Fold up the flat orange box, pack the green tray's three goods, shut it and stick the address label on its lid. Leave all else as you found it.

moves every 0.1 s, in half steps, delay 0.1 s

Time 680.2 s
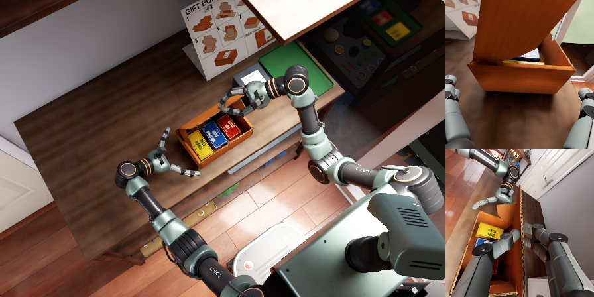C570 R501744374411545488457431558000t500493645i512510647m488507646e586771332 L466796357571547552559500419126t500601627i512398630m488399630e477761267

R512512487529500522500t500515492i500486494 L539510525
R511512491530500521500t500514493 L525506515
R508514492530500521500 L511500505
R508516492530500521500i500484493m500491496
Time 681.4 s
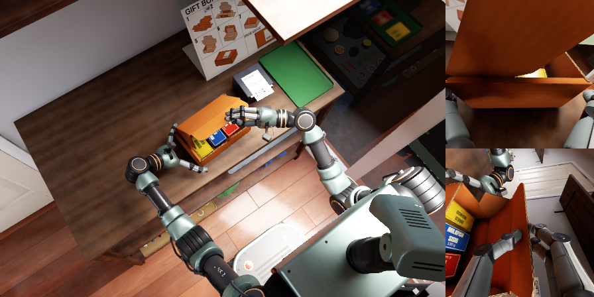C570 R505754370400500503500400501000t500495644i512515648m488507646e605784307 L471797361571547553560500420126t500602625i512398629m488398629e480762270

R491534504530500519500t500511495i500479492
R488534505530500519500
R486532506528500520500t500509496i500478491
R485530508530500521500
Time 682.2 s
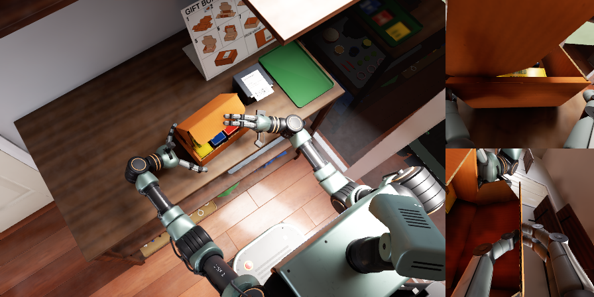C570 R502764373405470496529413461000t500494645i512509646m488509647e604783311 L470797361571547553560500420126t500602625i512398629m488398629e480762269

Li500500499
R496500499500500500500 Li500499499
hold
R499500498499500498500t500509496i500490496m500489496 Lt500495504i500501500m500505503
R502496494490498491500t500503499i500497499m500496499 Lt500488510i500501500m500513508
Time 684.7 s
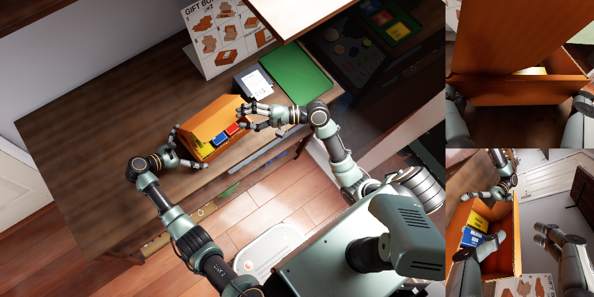C570 R514750368402521497479406527046t500468645i512532646m488531647e612782319 L471797361571547552559500419126t500589637i512404633m488413638e481762269

R498480501470498479500
R495484505471498478500
R492486506471498478500 Lt500492504i500504503m500508504
R490486506471498478500
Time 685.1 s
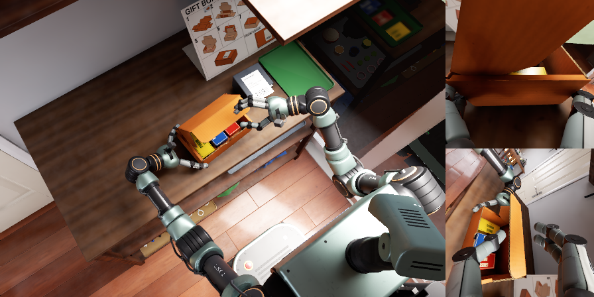C570 R513747369407536490464419546046t500468645i512532646m488531647e604778329 L471797361571547552559500419126t500588637i512405633m488413638e481762269

R488490507470498479500
R485492510470498479500
R482494512473498478500
R480496513473498478500
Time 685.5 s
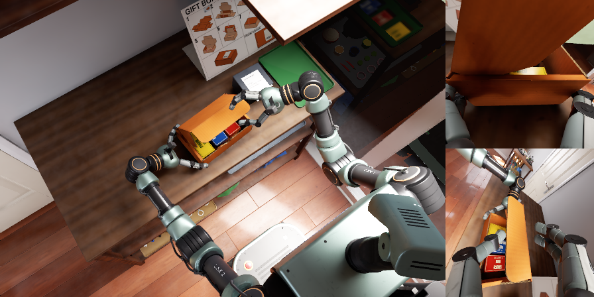C570 R510745371414546479452438561046t500468645i512532646m488531647e594772337 L471797361571547552559500419126t500587637i512405633m488414638e481762269

R477496515471498478500
R477498516471498478500
R477500516470498479500
R474502518470498479500
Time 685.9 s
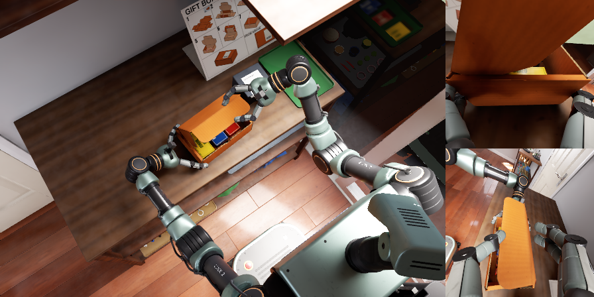C570 R505745374423554467442461572046t500468645i512532646m488531647e585763344 L471797361571547552559500419126t500587637i512405633m488414638e481762269

R474502518473498478500
R477506516473498478500
R482520512478500482500
R491536504486500490500
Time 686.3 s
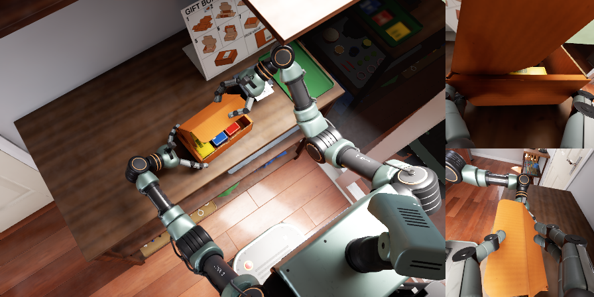C570 R500747378432557453436487576046t500468645i512532646m488531647e579754349 L471797361571547552559500419126t500587637i512405633m488414638e481762269

R504542493499500502500
R515542483513500512500
R518542480522500516500
R515542483524500519500
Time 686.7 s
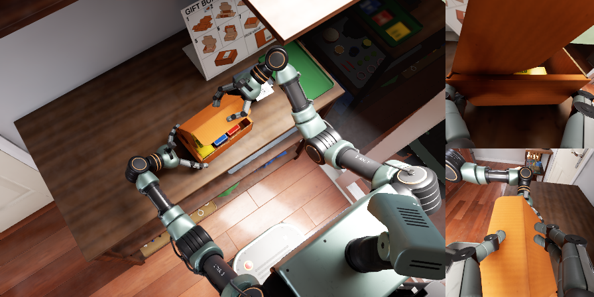C570 R501756376431556455437484576047t500467645i512532646m488531647e583762344 L471797361571547552559500419126t500587637i512405633m488414638e481762269

R511544489525500521500
R508542494525500521500
R503542497527500522500
R502540499529500524500
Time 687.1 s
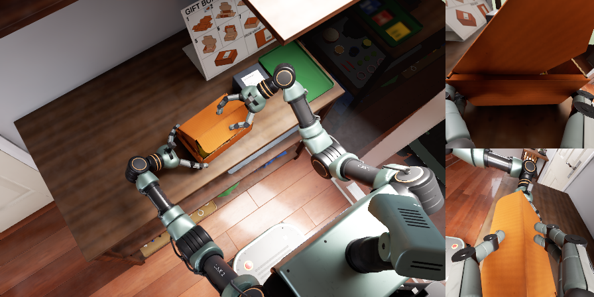C570 R502765374423553465441461571048t500466645i512532646m488531647e590771336 L471797361571547552559500419126t500587637i512405633m488414638e481762269

R502540499531500525500
R502540499531500525500
R505540495531502525500t500502500
R506538491529502524500
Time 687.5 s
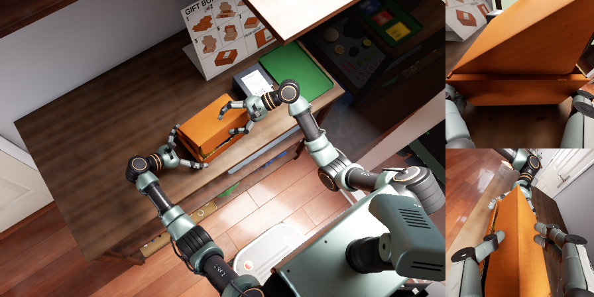C570 R503773373414545475450437559048t500466645i512532646m488531647e597777327 L471797361571547552559500419126t500587638i512405633m488414638e480762270

R505526495519500515500
Rt500502500
R498502501
Rt500502501
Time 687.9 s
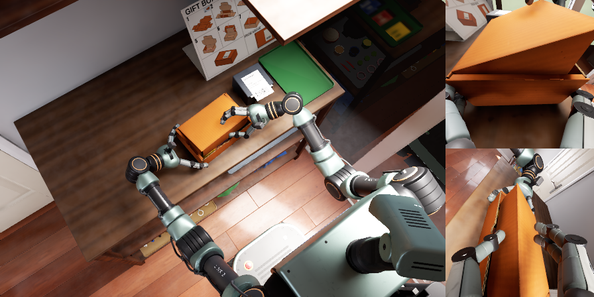C570 R504777372410539479456427552047t500467645i512532646m488531647e600780323 L471797361571547552560500420126t500587638i512405633m488413638e481762269

R500500500
R506506491
R514516481
R515526475
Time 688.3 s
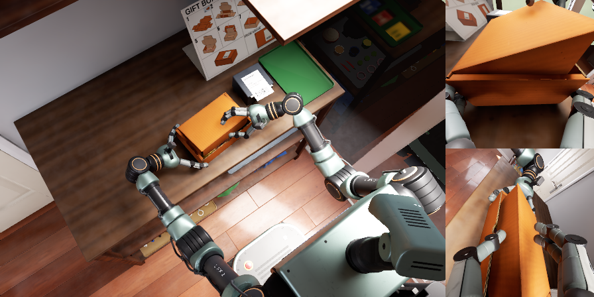C570 R505779371411540479456427552045t500469646i512532646m488531647e602781321 L471797361571547553560500420126t500587638i512405633m488413638e481762269

R516534473t500498500
R516540473500500500500t500493501
R513546475t500486502m500494499
R509548482t500479504m500492499
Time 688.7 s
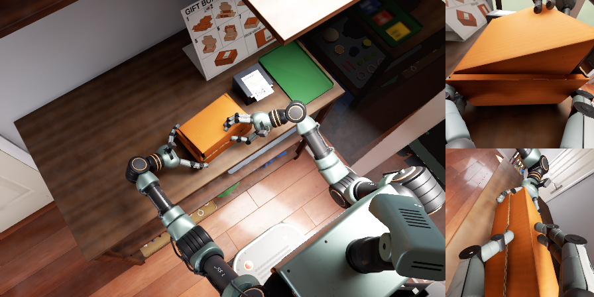C570 R508783366409538480458426552033t500485641i512532646m488538647e606783315 L471797361571547552559500420126t500587638i512405633m488413638e481762269

R504536493t500486503m500491499
Rt500498500m500490499
R501504498t500503500m500490499
Rm500490499
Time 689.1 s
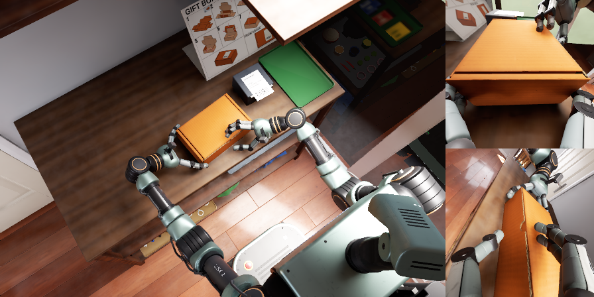C570 R508790365410539480457426552051t500465646i512532646m488535647e606783313 L471797361571547552559500419126t500587637i512405633m488414639e481762269

Rm500490499
R503496497t500504500i500496500m500496499 Lt500494503i500502501m500505503
R509476496t500506500i500490501m500499500 L501498498t500498501i500501500m500502501
R518452496i500496501m500501500 L499498498t500501499i500499499m500499499
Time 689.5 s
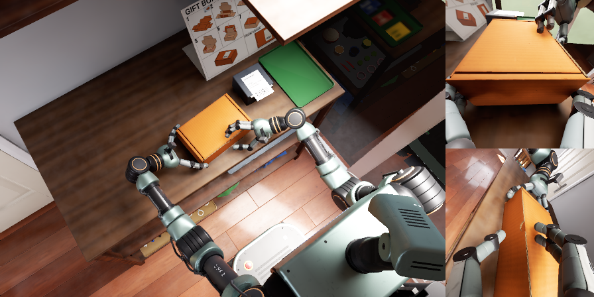C570 R509789365410539480456427552045t500469646i512530646m488532647e607783313 L471797361571547552559500419126t500587637i512405633m488414639e481762269

R519440497t500506500i500495500m500502500 Lt500502498i500497498m500498498
R518444496t500504499i500497499m500497499 L496496493t500503497i500494497m500496497
R509462496t500512496i500490497m500488498 L479482480t500504497i500493496m500495497
R503484497t500502500i500498500m500493500 L464470465t500511491m500487492
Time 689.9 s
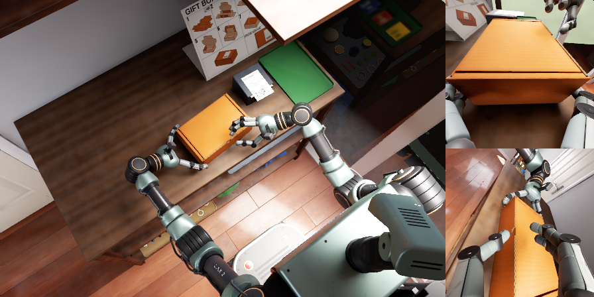C570 R512778364410539480456427552034t500476645i512523646m488531646e609783316 L470797360571547552559500419126t500590635i512401631m488411636e479762268

L455464459t500510492m500488493
Rm500497501 L459466460t500508494
L476476475
L494490492
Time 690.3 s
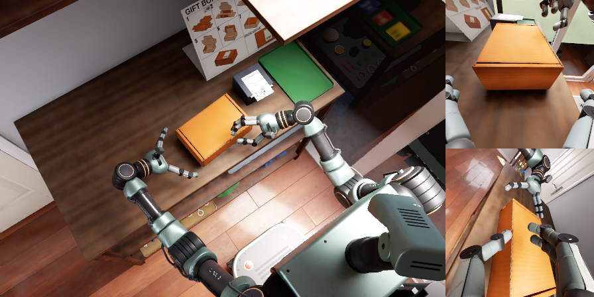C570 R512777364410539480456427552028t500478645i512522647m488524647e609783316 L461790352571547552559500419126t500601627i512398629m488399629e474761264

hold
hold
R502498499
hold
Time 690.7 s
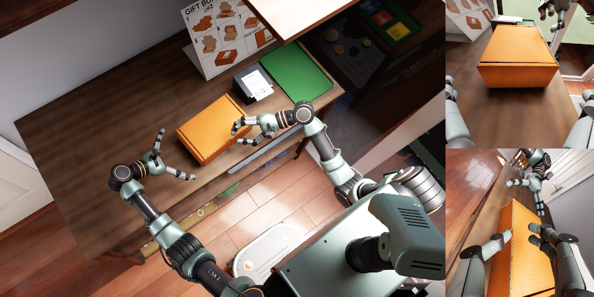C570 R512777364410539480456427552027t500477646i512522647m488522647e609783316 L461790352571547552559500419126t500602626i512398629m488398629e474761264

hold
R504498499 Lt500500499
hold
R502498499
L503498497
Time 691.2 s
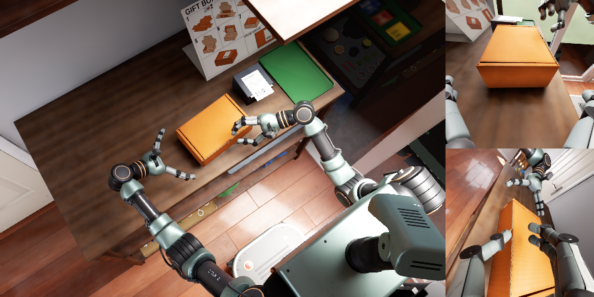C570 R513777364410539480456427552027t500477646i512522647m488522647e609783316 L461790352571547552559500419126t500601626i512398629m488398629e474761264

hold
R515496512503502503500
R541494540511506507500
R560494562518508511500
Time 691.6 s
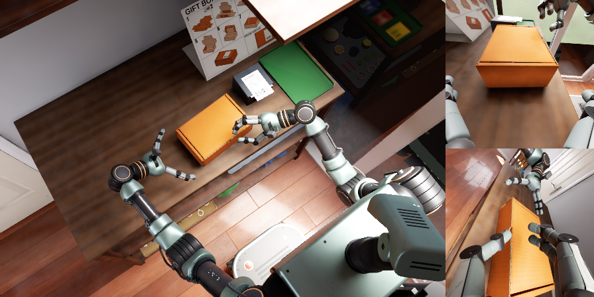C570 R514777366409538481458425551027t500477646i512522647m488522647e611783317 L461790352571547552559500419126t500601626i512398629m488398629e474761264

R568498570522510512500
R566504570521510514500
R563510567521510514500
R559520564523512515500 L501498498
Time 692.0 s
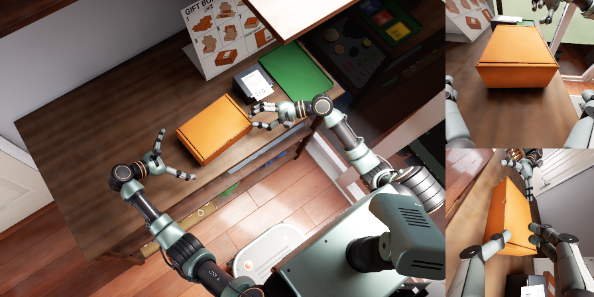C570 R530778384405531495470414540027t500477646i512522647m488522647e635778327 L461790352571547552559500419126t500601626i512398629m488398629e474761264

R558528561525512515500
R558534559525512515500
R556538559525512515500
R543530547522512512500
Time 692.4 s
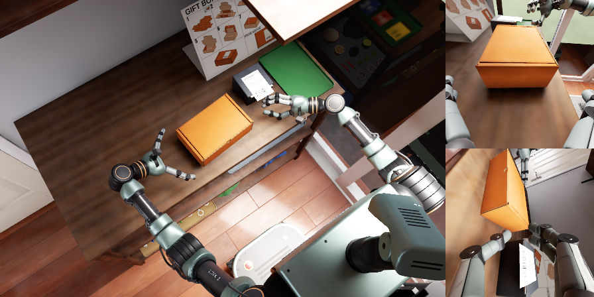C570 R542785398402520508483405526027t500477646i512522647m488522647e646773328 L461790352571547552559500419126t500601626i512398629m488398629e474761264

R521512520
R505500504
hold
hold
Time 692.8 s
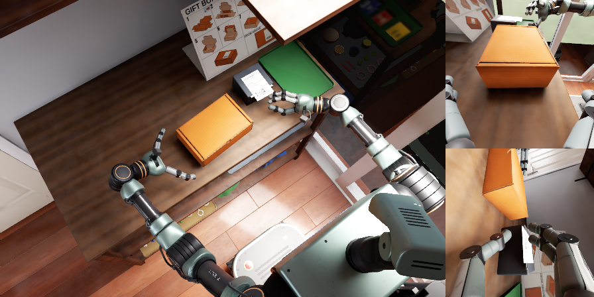C570 R545786401402517511486403522027t500477646i512522647m488522647e647773328 L461790352571547552559500419126t500601626i512398629m488398629e474761264

hold
hold
R497498495
hold
hold
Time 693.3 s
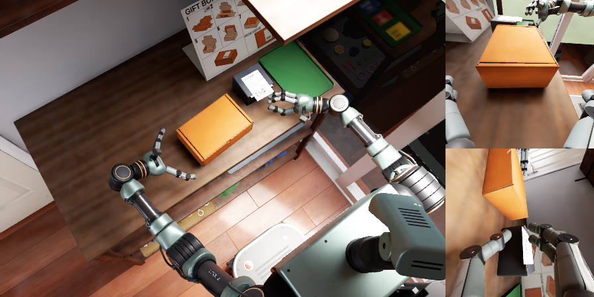C570 R544786400402517511486403522027t500477646i512522647m488522647e647773328 L461790352571547552559500419126t500601626i512398629m488398629e474761264

hold
R489502524 Lt500496504i500505503m500505503
R477504548 Lt500488510i500513508m500513508
R472504548 Lt500488510m500513508
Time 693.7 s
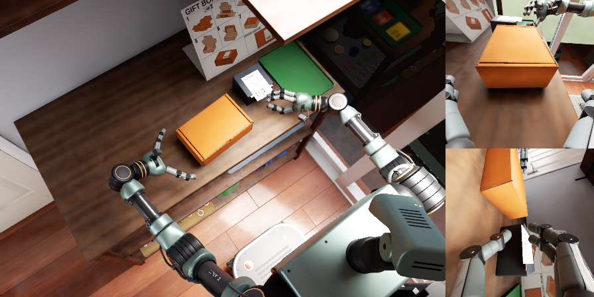C570 R542787405402517511486403522027t500477646i512522647m488522647e641774331 L461790352571547552559500419126t500597630i512404633m488404633e474761264

R478502535500500500500 Lt500489509i500511507m500512508
R489498516 Lt500490508i500511507m500512508
Lt500490507i500513508m500512508
Lt500488507i500512508m500512507
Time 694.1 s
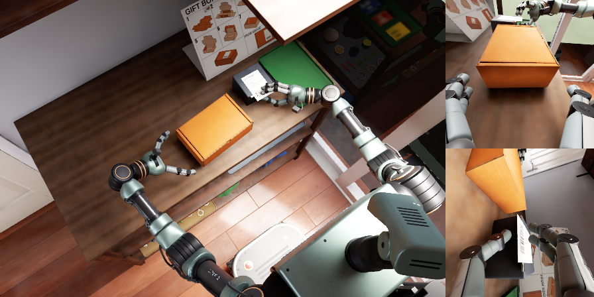C570 R539787410402517511486403522027t500477646i512522647m488522647e636774335 L461790352571547552559500419126t500583641i512418642m488419642e474761264

R501498498 Lt500488504i500511505m500512504
Lt500491503i500512503m500512502
Rt500505500i500495500m500495500 Lt500494501i500512501m500512501
Li500512500m500512500
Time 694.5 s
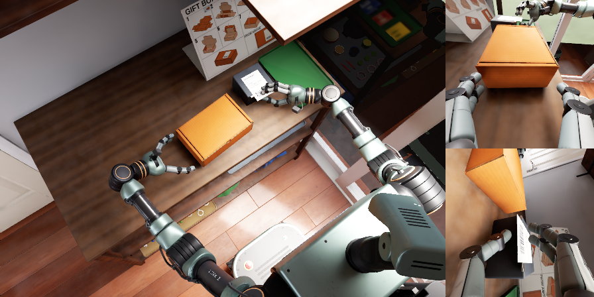C570 R539787411402517511486403522026t500478646i512521647m488521647e636774335 L461790352571547552559500419120t500571646i512433647m488434647e474761264

Rt500505500i500495500m500495500 Lt500496500i500511500m500511500
Rt500505500i500495500m500495500 Lt500491500i500511500m500511500
Rt500505500i500495500m500495500 Lt500490500i500511500m500511500
Rt500505500i500495500m500495500 Lt500490500i500511500m500511500
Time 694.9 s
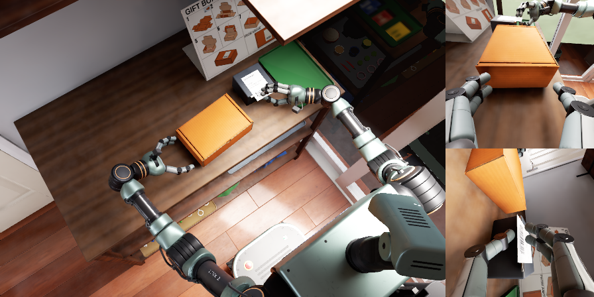C570 R539787410402517511486403522012t500485646i512515647m488515647e636774335 L461790352571547552559500419097t500562646i512447647m488448647e474761264

Rt500505500i500495500m500495500 Lt500491500i500511500m500511500
Rt500505500i500495500m500495500 Lt500492500i500511500m500511500
Rt500505500i500495500m500495500 Lt500491500i500511500m500512500
Rt500505500i500495500m500494500 Lt500491500i500512500m500512500
